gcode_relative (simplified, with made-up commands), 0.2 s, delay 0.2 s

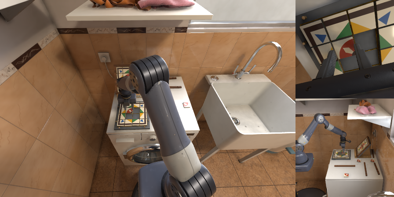R 532 217 50, 0 0 -100, -7 -100 0, 40. Base. Camera 19 146 711, 66 -7 -75, -11 -99 0

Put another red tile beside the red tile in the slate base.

G91 G1 X22.7 Y-0.8 Z-1.4 A-0.1 B0.1 C-0.2 S0.1
